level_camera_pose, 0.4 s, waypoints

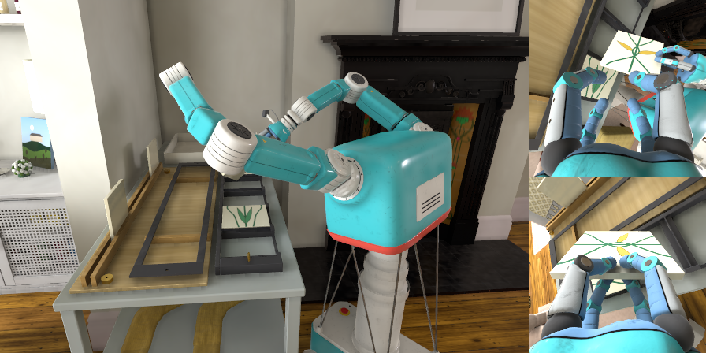R -19 348 1146, -74 66 -17, 61 75 26, 10, tips 0 -11 122, 12 0 122, 0 12 122, -12 0 122. L -165 258 1021, 30 82 49, 5 -53 85, 42, tips 0 27 123, 28 0 123, 0 -27 123, -28 0 123. Base. Camera 562, 0 36 93, 100 0 0
R495587537426566483561575526010t500500500i500500500m500500500r500500500 L459565505530582549505447585042t500500500i500500500m500500500r500500500 B500500500

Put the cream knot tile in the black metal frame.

R489604542431572492544551574000t500528477i462500464m500460461r538500462 L431576497506595531474471592042i501500499m500500501
